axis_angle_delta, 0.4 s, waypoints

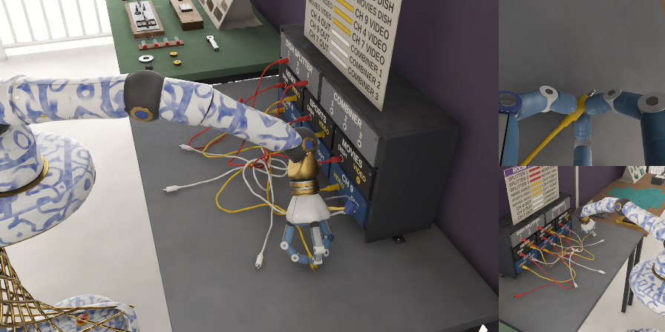R 644 -341 839, -6 -55 -83, -90 -34 29, 11, tips 0 -15 131, 10 6 132, -12 8 132. Base. Camera 315 -970 1628, 23 76 -60, 96 -30 -1

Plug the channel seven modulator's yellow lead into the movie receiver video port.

position: -0.1 0.1 2.6; rotation: -0.55 0.20 0.81 4.3; gripper: 0.0; thumb: 0.0 0.4 -0.2; index: -0.3 -0.2 -0.2; middle: 0.5 -0.6 -0.4
